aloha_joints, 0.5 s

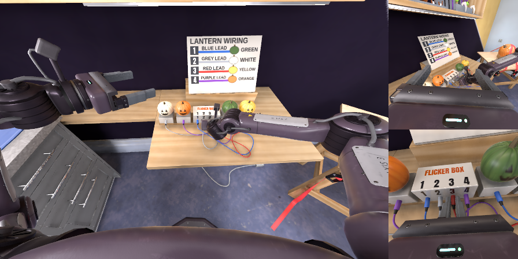R joints 83 31 -104 98 -37 -52 -47, 632 -63 51, 79 5 -61, 6 -100 0, 11. L joints 17 49 28 141 -71 0 -87, 453 170 377, 71 -67 -19, -69 -72 -3, 110. Torso joints 680. Base. Camera 134 4 567, 65 3 -76, 4 -100 0
[0.300, 0.864, 0.491, 2.466, -1.234, -0.001, -1.520, 1.00, 1.451, 0.548, -1.816, 1.709, -0.646, -0.903, -0.824, 0.10, 0.680, 0.000, 0.000, 0.000]

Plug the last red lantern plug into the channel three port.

[0.299, 0.863, 0.492, 2.467, -1.234, -0.001, -1.520, 1.00, 1.451, 0.550, -1.813, 1.714, -0.652, -0.904, -0.820, 0.23, 0.680, 0.000, 0.000, -0.001]
